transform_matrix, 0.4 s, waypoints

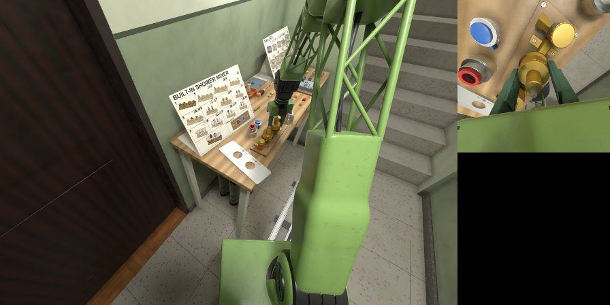R 720 -24 53, 0 0 -100, 25 -97 0, 51. Camera 18 197 641, 66 2 -75, 3 -100 0
matrix: 0.969 0.249 0.000 0.720 0.249 -0.969 0.001 -0.024 0.000 0.000 -1.000 0.053; gripper: 0.051

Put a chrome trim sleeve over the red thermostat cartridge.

matrix: 0.967 0.255 -0.001 0.720 0.255 -0.967 0.002 -0.024 0.000 -0.002 -1.000 0.054; gripper: 0.064
